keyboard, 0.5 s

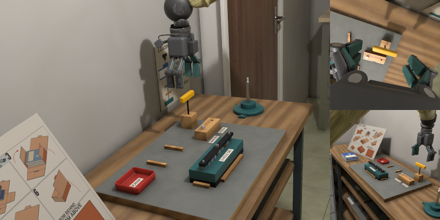R 24 390 1260, 0 100 0, 48 0 87, 109. Base. Camera 568, -3 36 93, 100 10 0

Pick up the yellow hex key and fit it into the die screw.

> d3 f49 s1 x5
